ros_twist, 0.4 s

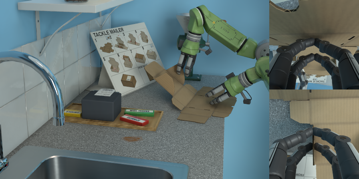R 565 -153 99, 22 0 -98, -2 100 0, 0, tips 19 -7 143, 18 3 144, -18 5 146, -18 -8 147. L 421 -70 29, 79 -10 -60, 12 99 -1, 0, tips 17 5 146, 18 -5 145, -18 -4 146, -18 6 146. Base. Camera 121 1423 532, 37 -88 -30, -92 -40 1

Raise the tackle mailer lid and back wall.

right_twist: {linear: {x: -0.027, y: -0.001, z: 0.018}, angular: {x: 0.01, y: -0.04, z: 0.00}}
right_gripper: {position: 0.000}
right_thumb: {thumb_x: 0.000, thumb_y: 0.000, thumb_z: 0.000}
right_index: {index_x: 0.000, index_y: 0.000, index_z: 0.000}
right_middle: {middle_x: 0.000, middle_y: 0.000, middle_z: 0.000}
right_ring: {ring_x: 0.000, ring_y: 0.000, ring_z: 0.000}
left_twist: {linear: {x: -0.001, y: 0.000, z: 0.000}, angular: {x: 0.00, y: 0.00, z: 0.00}}
left_gripper: {position: 0.000}
left_thumb: {thumb_x: 0.000, thumb_y: 0.000, thumb_z: 0.000}
left_index: {index_x: 0.000, index_y: 0.000, index_z: 0.000}
left_middle: {middle_x: 0.000, middle_y: 0.000, middle_z: 0.000}
left_ring: {ring_x: 0.000, ring_y: 0.000, ring_z: 0.000}
cmd_vel: {linear: {x: 0.000, y: 0.000}, angular: {z: 0.000}}
